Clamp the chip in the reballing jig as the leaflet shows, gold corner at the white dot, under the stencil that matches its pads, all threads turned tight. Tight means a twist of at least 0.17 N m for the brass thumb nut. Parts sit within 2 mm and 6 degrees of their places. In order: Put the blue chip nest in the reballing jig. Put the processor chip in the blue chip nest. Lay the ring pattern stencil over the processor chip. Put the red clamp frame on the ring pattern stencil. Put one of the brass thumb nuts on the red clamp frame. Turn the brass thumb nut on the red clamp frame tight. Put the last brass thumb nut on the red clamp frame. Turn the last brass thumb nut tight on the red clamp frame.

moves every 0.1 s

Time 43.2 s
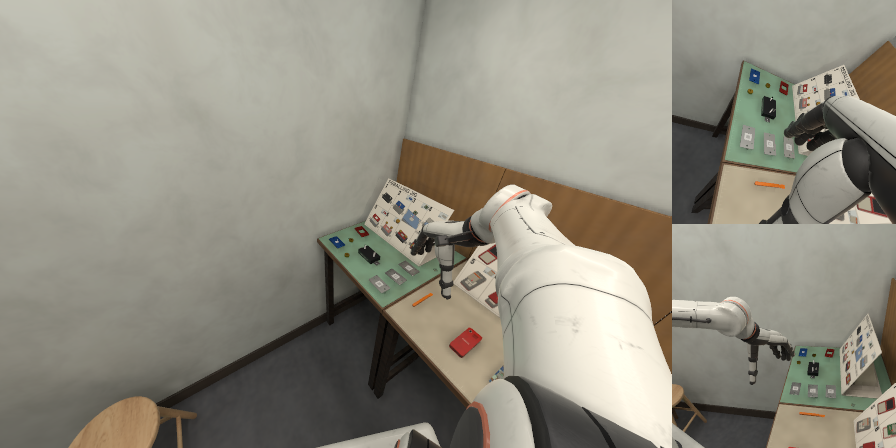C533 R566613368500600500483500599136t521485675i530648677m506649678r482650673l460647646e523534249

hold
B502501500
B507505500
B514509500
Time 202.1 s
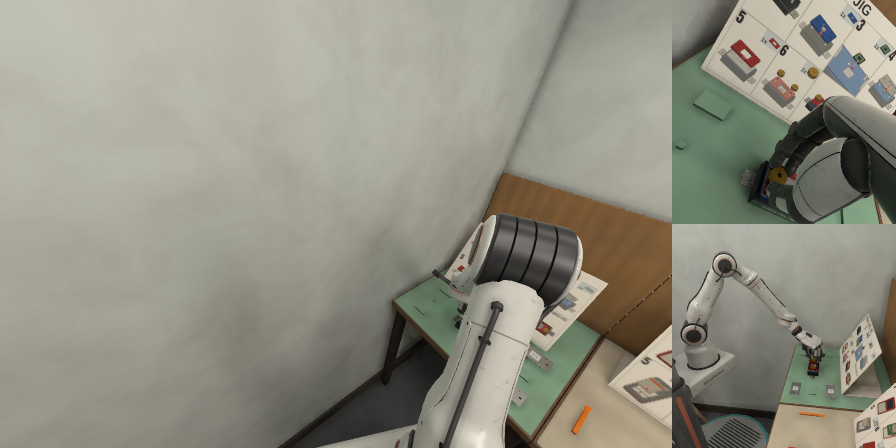C533 R623691384503600501589496545016t522548675i534585678m508585677r486557591l470556582e559548306

R500499499501502500500t501513496i498491497m500492497r500500496l501501496
R500498500501513500500t502522492i497486495m500488494r500500496l501501497
R500498501500526499500t503526491i497484495m500486494r500501496l500501497
R501498501499538499500t503528490i497483494m499486494r500501496l500501497
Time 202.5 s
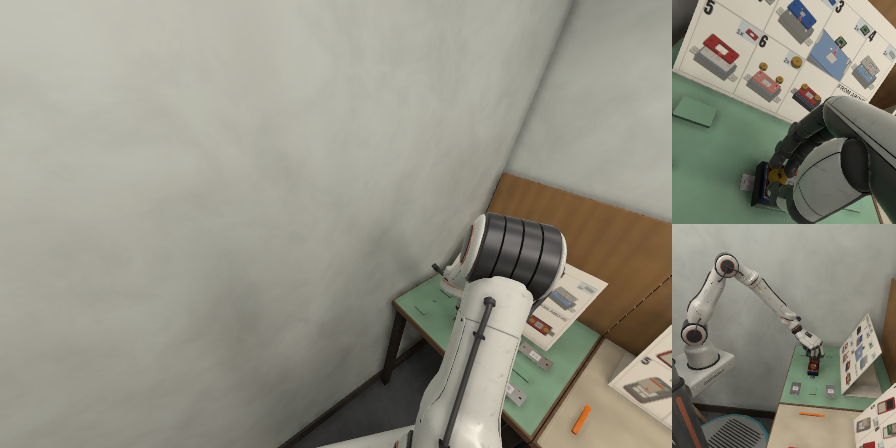C533 R623691384504600501598496519014t521548675i533583678m509583676r486558586l470557577e557550310

R501498501499546500500r500501496l500501497
R500498501499550500500t504529489i498485495r500501496l500501497
R500498501499550500500m500489495r499501496l500501497
R501499501499549500500
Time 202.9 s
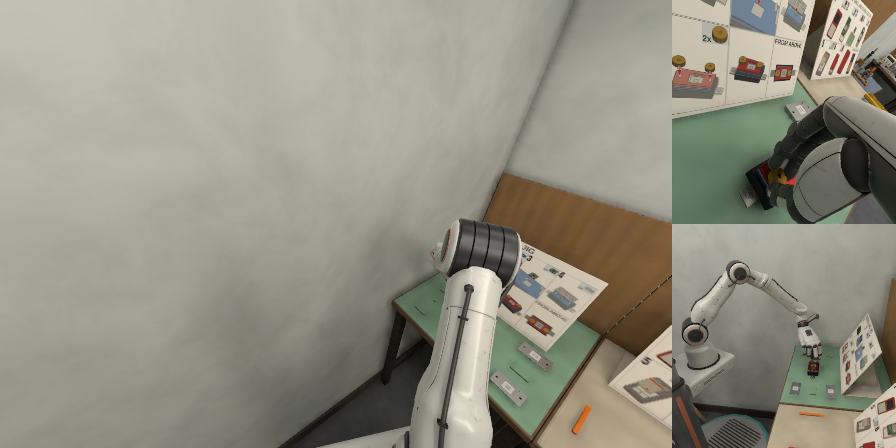C533 R623691384503600499589496455013t521548675i534583678m508582677r486559582l469559574e558560322

R501499501499549500500r499502498l500501498
R502499501499550500500
R502499501500552500500
R502499500500552500500
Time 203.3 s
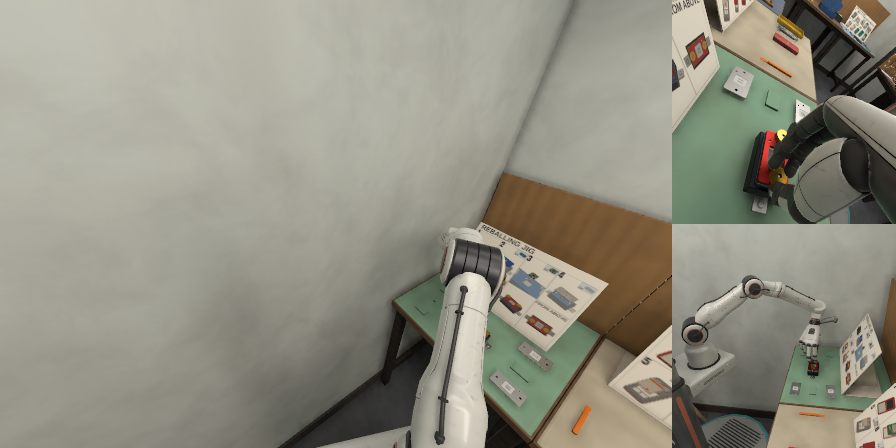C533 R623691384502600496532496405013t519549675i535582678m508584677r485560580l469560572e566580334

R502499499500551501500t508528489i496486494m499486493r500501499
R501500499501547501500
R500500499501541501500
R499499499501536501500t510527491m500483493
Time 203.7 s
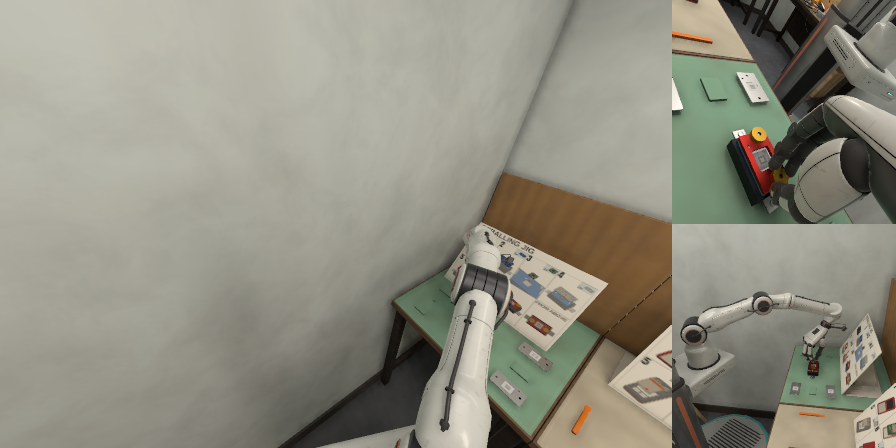C533 R624691384499600496457496410013t517550674i534581677m508586678r486561579l469560572e578599336

R499499500501533501500
R499499500501522500500
R500499499501509500500
Rt513526490i496484494
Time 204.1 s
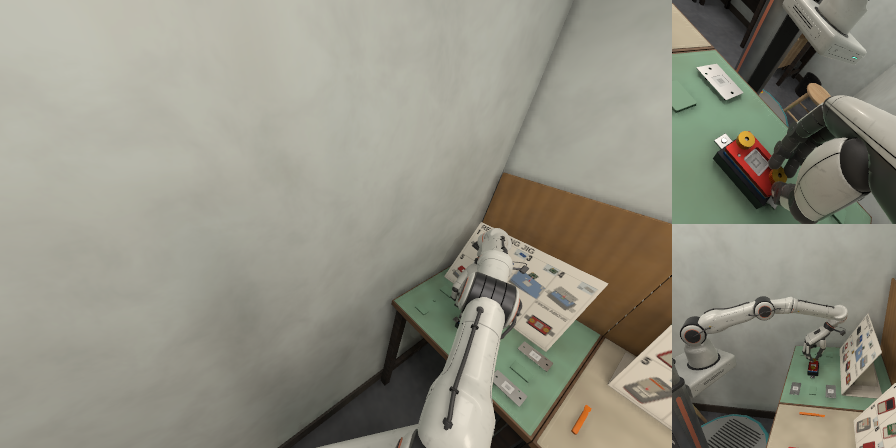C533 R624691384498600497435496424012t516550675i535583677m508584678r486561579l469560572e583604334

hold
Rt513524491i496486494m500486493
Rt506511497i498494498m500493497
R500497499t500499500i500501500m499500500
R500496499t500499500m499501500
Rt500498500i500501500m500501500
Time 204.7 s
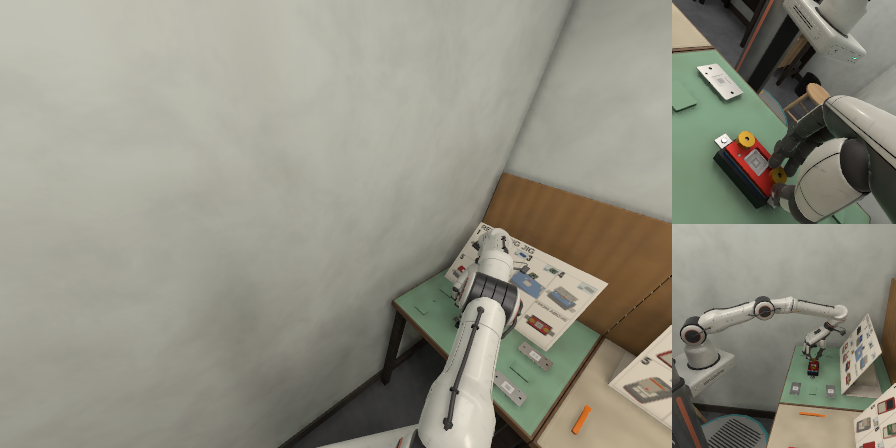C533 R624690384497600497435496424016t515549675i535585678m508586678r486561579l469560572e583604333

Rt501498500i500501500m500501499
Rt500496500i500503499m500503499
Rt503495501i499506500m501504499r500498506l501498505
Rt504496501i499506500m501504500r500498505l500498504
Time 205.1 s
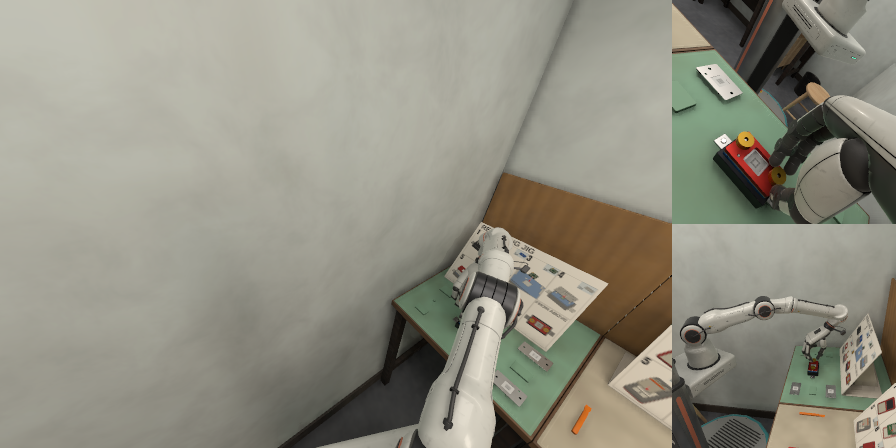C533 R624690384498600497435496424021t516546675i535587677m508589678r486561579l469560572e584604333

Rt504497501i499503500m501502500r500497510l501497508
Rt503498501i499500500l500500505
Rr500500505l500501504
R499499498r500500503l500500502
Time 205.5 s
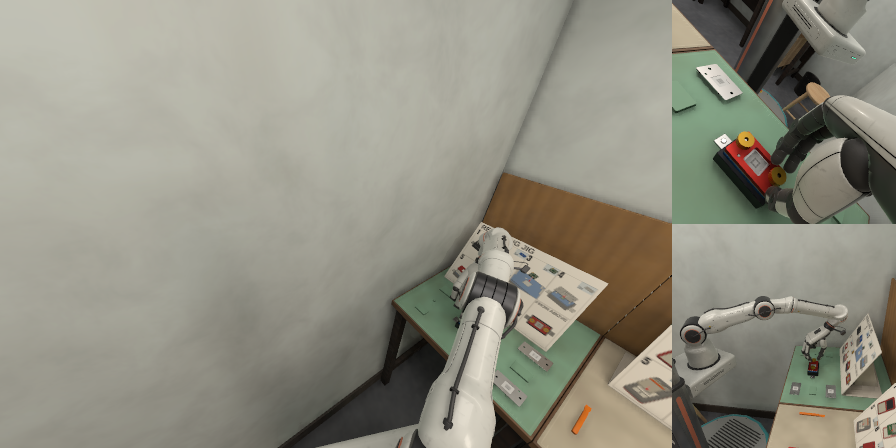C533 R624690384498600497435496424028t520542676i534591678m509592677r486557590l469557580e584604333

Rr500500503l501500502
hold
Rr500500502l501499502
hold
R499496499
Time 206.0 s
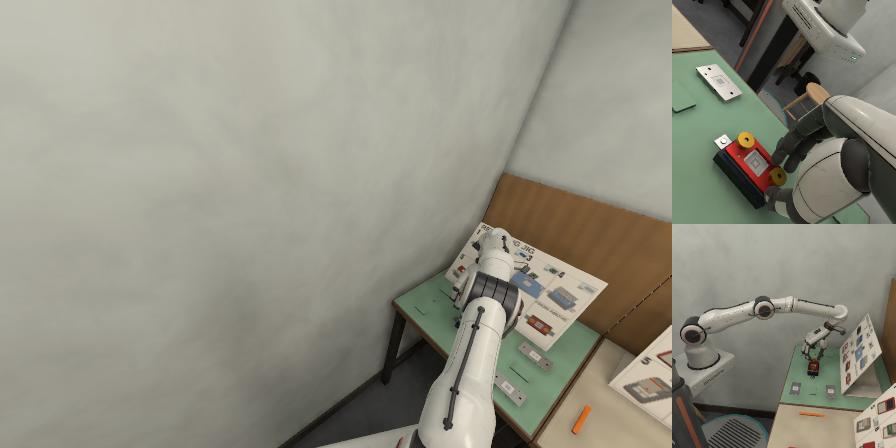C533 R624690384498600497435496424028t521542676i534591678m509592677r486557593l470557583e584603333

R499489499l500499501
R499480498t500496500i500505500m500504500
R497471497t500490500i500510500m500510500
R494466495t500490500i500510500m500510500
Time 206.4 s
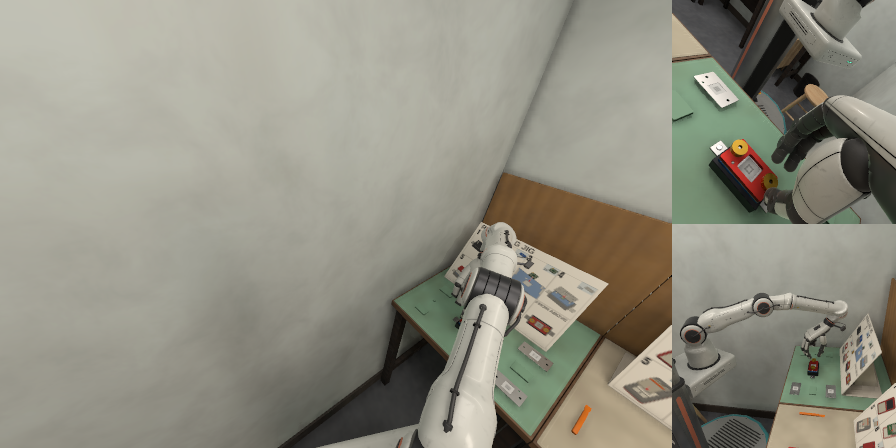C533 R624684384498600497435497424033t521540676i533593678m509594677r486557594l469555584e583598332

R489466493l501500500
R486468491
R486473491
R488480492
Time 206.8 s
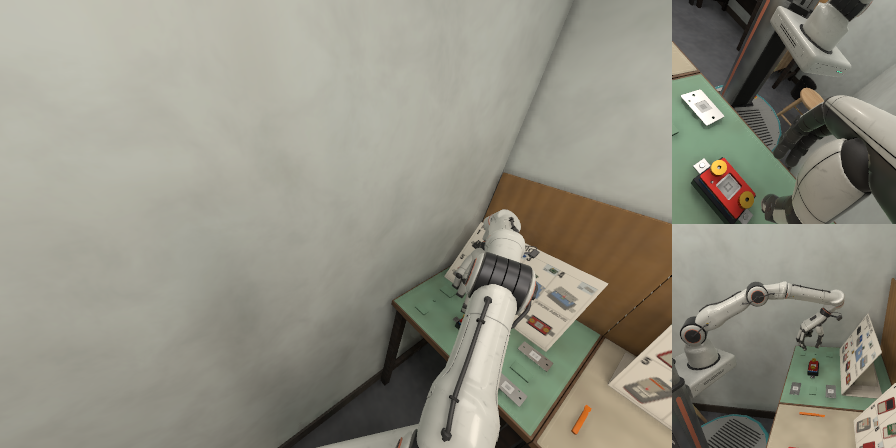C533 R619668381498600498435497424050t521531676i534602678m509602678r486557594l470555584e579584329

R493490495
hold
hold
hold
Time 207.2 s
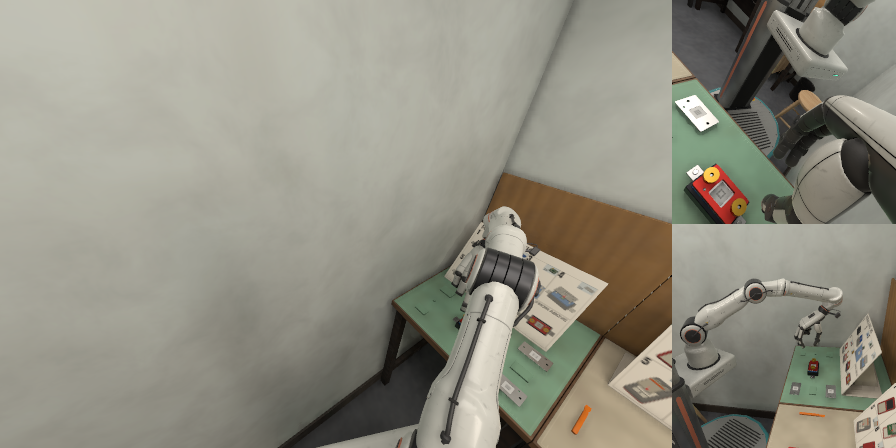C533 R618666380498600497435497424050t521531676i534602678m509602678r486557594l470555584e578582328

hold
hold
hold
hold
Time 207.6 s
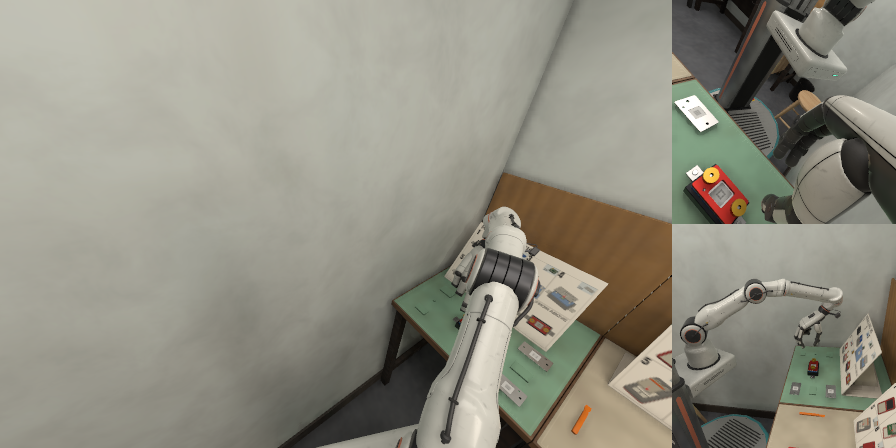C533 R618666380498600497435496424050t521531676i534602678m509602678r486557594l470555584e578582328

hold
hold
hold
hold
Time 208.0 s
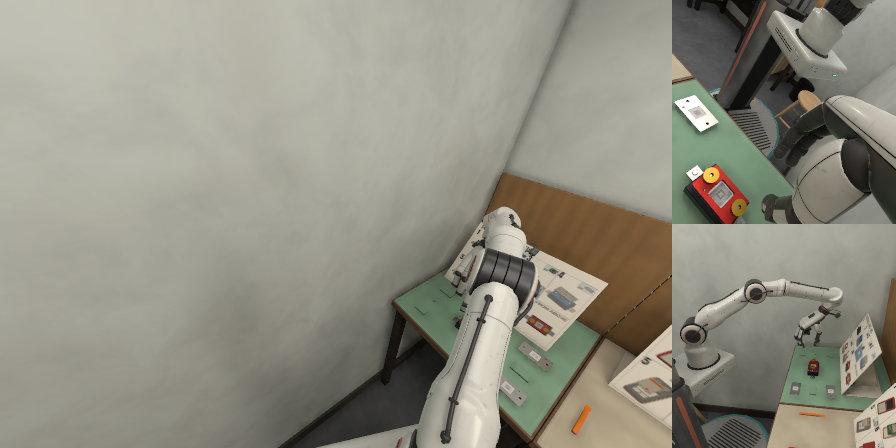C533 R618666380498600497435496424050t521531676i534602678m509602678r486557594l470555584e578582328

done
